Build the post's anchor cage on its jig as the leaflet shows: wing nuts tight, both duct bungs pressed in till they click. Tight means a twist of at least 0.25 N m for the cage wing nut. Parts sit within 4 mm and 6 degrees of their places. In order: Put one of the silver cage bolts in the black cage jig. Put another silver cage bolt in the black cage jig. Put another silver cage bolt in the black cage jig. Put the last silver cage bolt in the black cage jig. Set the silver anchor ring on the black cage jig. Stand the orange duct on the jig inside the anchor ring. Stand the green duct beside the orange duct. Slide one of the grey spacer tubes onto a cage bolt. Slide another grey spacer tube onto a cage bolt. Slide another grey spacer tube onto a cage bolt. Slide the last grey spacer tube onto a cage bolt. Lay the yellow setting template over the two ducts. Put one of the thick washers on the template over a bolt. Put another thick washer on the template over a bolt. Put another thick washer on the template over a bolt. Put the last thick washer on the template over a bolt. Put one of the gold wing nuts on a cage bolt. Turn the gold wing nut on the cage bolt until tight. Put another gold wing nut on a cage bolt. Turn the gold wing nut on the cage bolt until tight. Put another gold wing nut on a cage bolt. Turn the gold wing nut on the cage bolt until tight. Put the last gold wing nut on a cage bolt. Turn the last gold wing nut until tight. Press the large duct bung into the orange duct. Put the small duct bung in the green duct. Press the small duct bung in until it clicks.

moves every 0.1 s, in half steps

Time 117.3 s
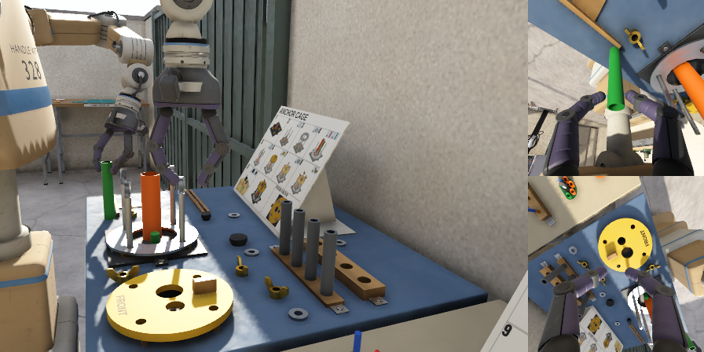C514 R471537396500600500401500512026t500478646i500521646e462445347 L403559500479588458590500456028t500522646i500477646e383475566

Lt500495500i500504500
Lt500495500i500504500
Lt500495500i500504500
Lt500497499i500505499
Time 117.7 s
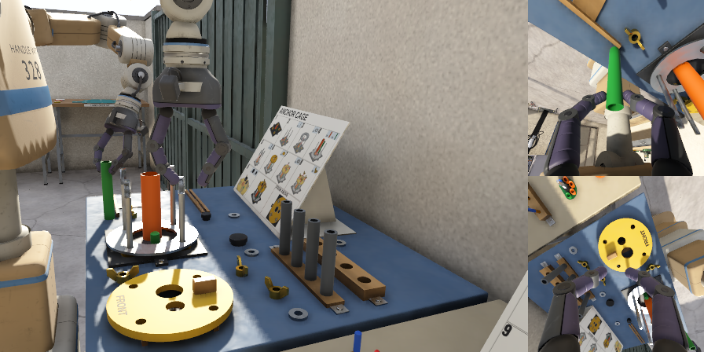C514 R471537396500600500401500512026t500478646i500521646e462445347 L403559500479588458590500456021t500517646i500479647e383475566

Lt500492496i500514495
Lt500486493i500523490
L499486499t500485494i500523490e500488500
L500462497t500485494i500523490e496472502
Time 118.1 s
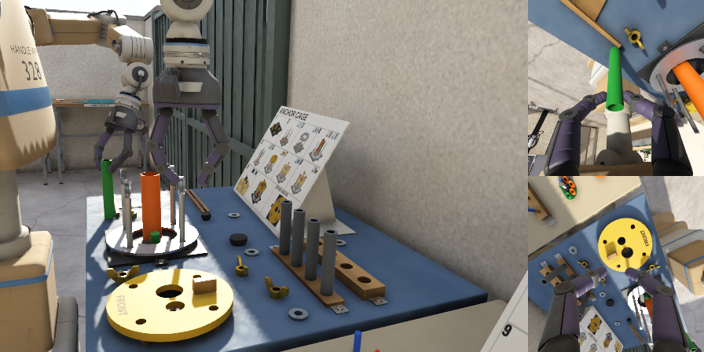C514 R471537396500600500401500512026t500478646i500521646e462445347 L403558500479588458590500456018t500517645i500481646e383474566

L506436490499496499500e493460496
L517414478500490500500
L529400464500486500500
L538394454500480500500
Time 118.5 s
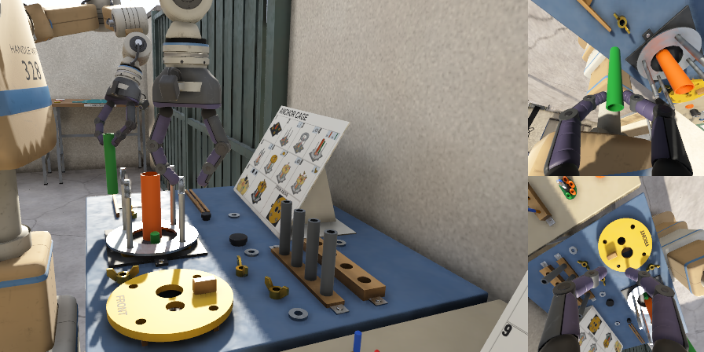C514 R471537396500600500401500512026t500478646i500521646e462445347 L408539494484588456593499464018t500516645i500481646e382464565

L545390446500472500500
L549392442499468501500
L550396440499466501500e518444465
L550398440497462500500
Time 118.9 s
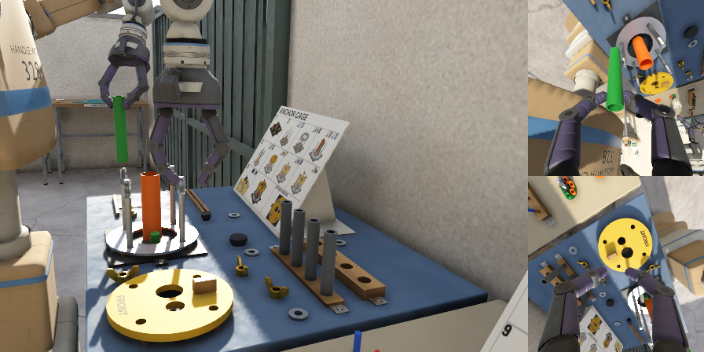C514 R471537396500600500401500512026t500478646i500521646e462445347 L419517482494589454599500487018t500516645i500481646e385452558

L550402437499460499500
L553408434497458500500
L554428436497460500500
L549458442500464500500
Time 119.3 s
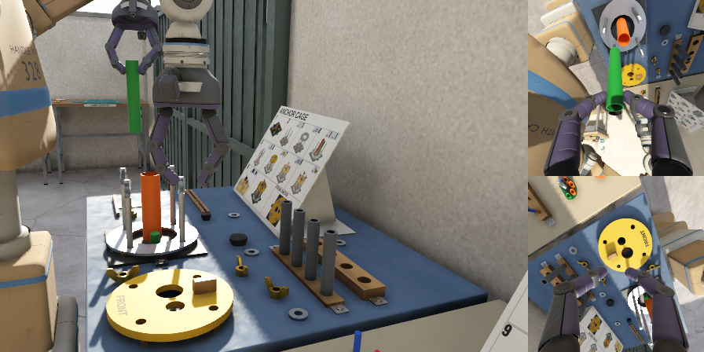C514 R471537396500600500401500512026t500478646i500521646e462445347 L432500468508588454599500517018t500516645i500481646e391442547

L542492449500470500500
L537524458499476499500
L529558467499480499500
L521590476499486499500e543542485
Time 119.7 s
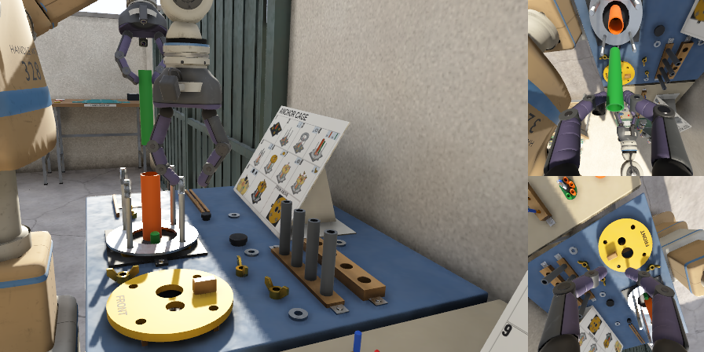C514 R471537396500600500401500512026t500478646i500521646e462445347 L440508459515589456594501533018t500516645i500481646e399443539

L512614484499490499500e543556493
L505624491500494497500
L500622497500496497500
L496618502
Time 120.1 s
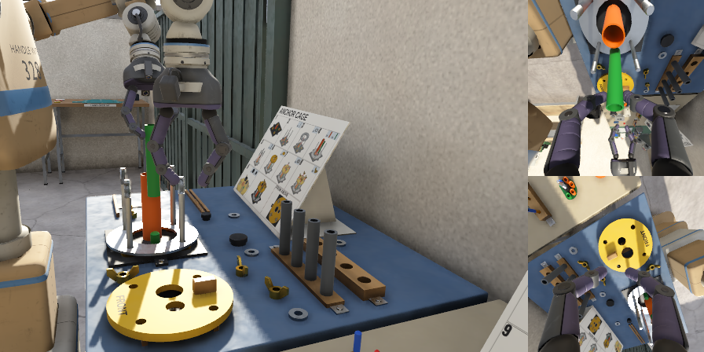C514 R471537396500600500401500512026t500478646i500521646e462445347 L442534457517588456593500538018t500516645i500481646e408456537

L495594503499498499500
L493568502
L493538502
L496516502
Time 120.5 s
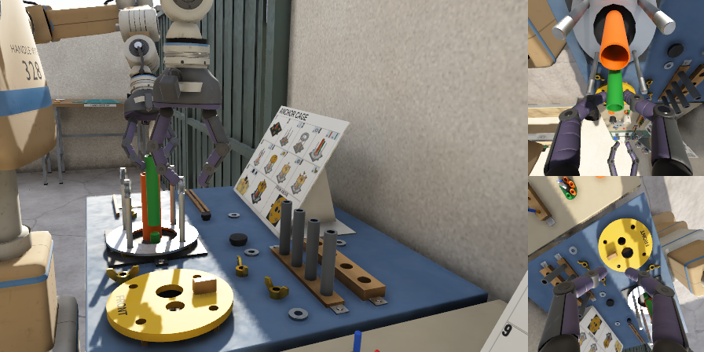C514 R471537396500600500401500512026t500478646i500521646e462445347 L441547458518588456592500538018t500516645i500481646e412468537

hold
hold
hold
hold
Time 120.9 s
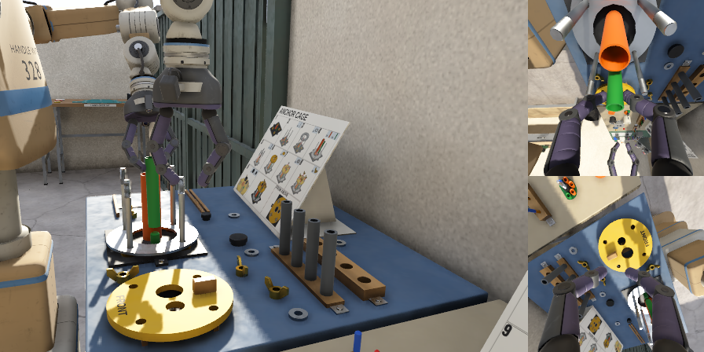C514 R471537396500600500401500512026t500478646i500521646e462445347 L442547457518588456592500538018t500516645i500481646e412468537

hold
L496496504
hold
hold
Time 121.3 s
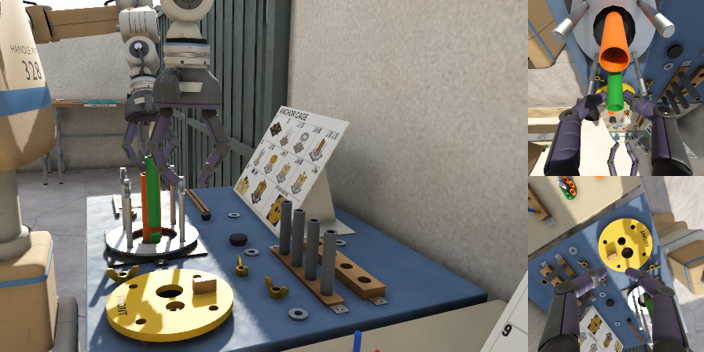C514 R471537396500600500401500512026t500478646i500521646e462445347 L441547458518588456592500538018t500516645i500481646e411468538

hold
L499510499501500501500
L501522499
L501524499
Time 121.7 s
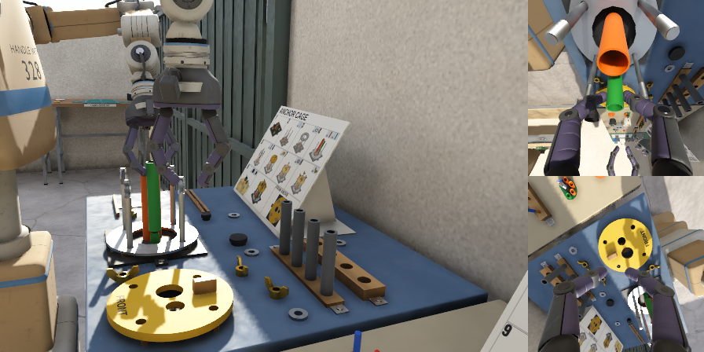C514 R471537396500600500401500512026t500478646i500521646e462445347 L442550458517589457592501538018t500516645i500481646e412470537

L497522500e504512496
L496522502
L496526502
L497526500
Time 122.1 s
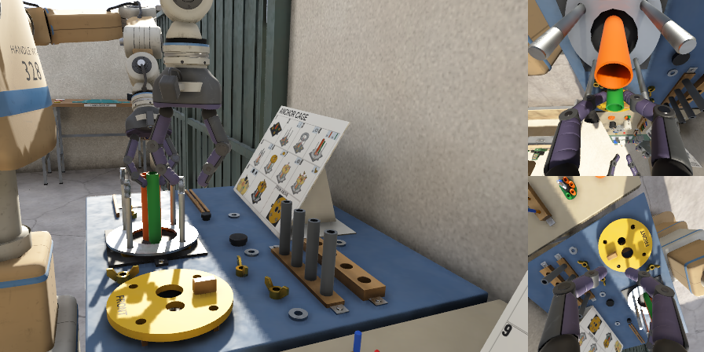C514 R471537396500600500401500512026t500478646i500521646e462445347 L442556457517588457592501538018t500516645i500481646e413473536

L499522501
hold
L496502502
hold
hold
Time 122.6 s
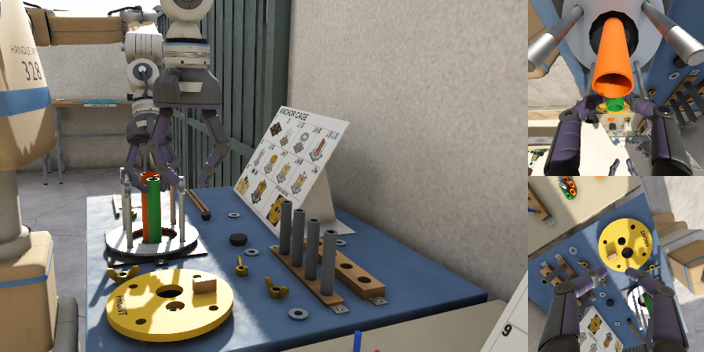C514 R471537396500600500401500512026t500478646i500521646e462445347 L442558458517588457592501538018t500516645i500481646e413475536

L497498500t500489496i500518494
Lt500496499i500506499
Lt500501500i500499500
Lt500503500i500497500
Lt500505500i500495500
Lt500509500i500492500
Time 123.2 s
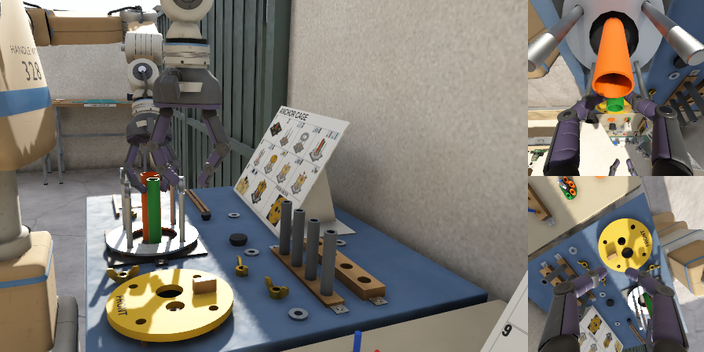C514 R471537396500600500401500512026t500478646i500521646e462445347 L442558458517589457592501538025t500520646i500478646e414475536

Li500495500
hold
hold
hold
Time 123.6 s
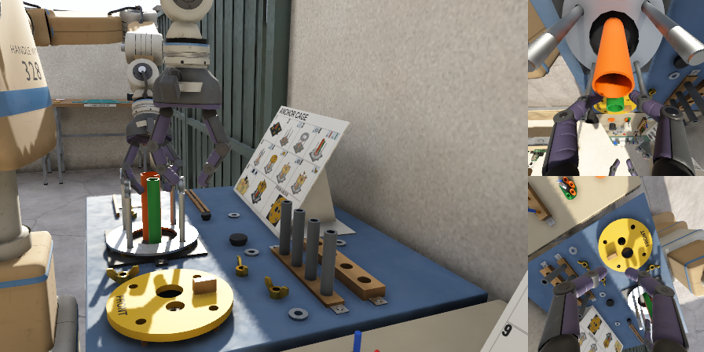C514 R471537396500600500401500512026t500478646i500521646e462445347 L442558457517588457592501538037t500528646i500473646e414475536

R512492516504498498500t500495500i500504500 L497472500
R530490532508496499500 L497448503
R550502552514492499500 L495442509501498501500
R569518569523488499500e531540522 L490444518503496503500
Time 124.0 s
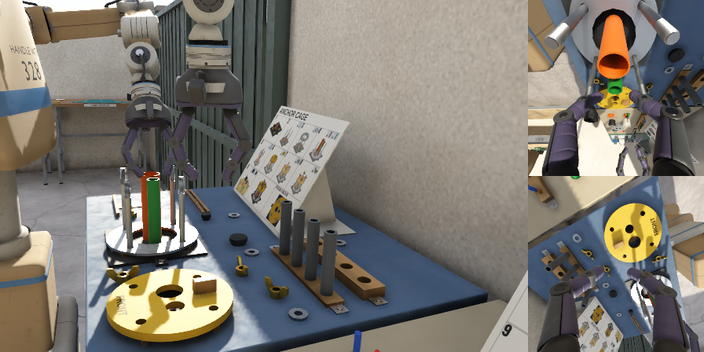C514 R480537404500600508400499508034t500474646i500525646e464447349 L441549459518589458592501539037t500528646i500473646e412470537

R580530579530484497500 L481456542506492502500
R587538582532484497500 L473466570509488505500
R587540585534484498500 L462474594513484506500e452460548
R587542585535482499500 L454478609518480510500
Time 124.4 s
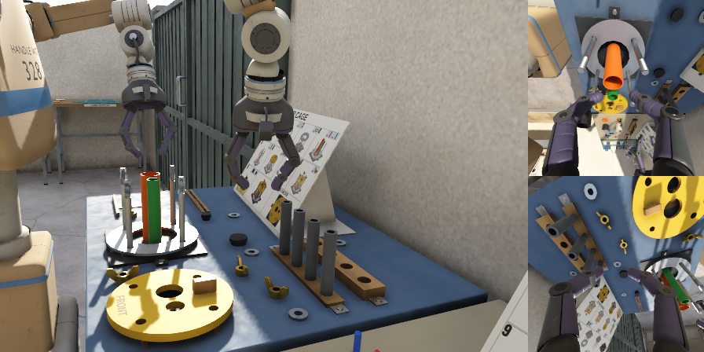C514 R498545422497595530400498496035t500474646i500525646e471458356 L436542475518592466588500548037t500528646i500473646e405461545

R584542580531484498500 L450480616521476513500
R577540573527488497500 L451484619522472514500
R556530557520492499500 L452486621521472516500
R535518536513496498500 L455486618521474519500e441476536
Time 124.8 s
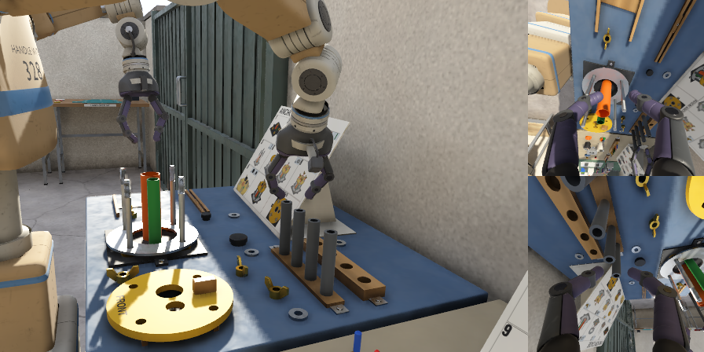C514 R513553436493589545401499487035t500474646i500525646e476469368 L426539500513598483576501564037t500528646i500473646e392455555

R517508517507498498500 L453488619521474519500e444478528
R505500507 L453488616519474517500
R499498501 L456490608516478515500e445490526
L461492599512482513500e450486517
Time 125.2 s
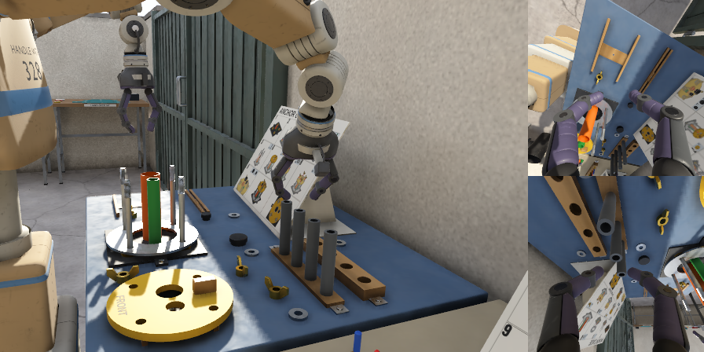C514 R515554438494588546401500487035t500474646i500525646e476471371 L416537525504600496564500577037t500528646i500473646e378452562

L469494574509488511500e464490511
L480494547506494505500
L489496525
L495496509503498503500
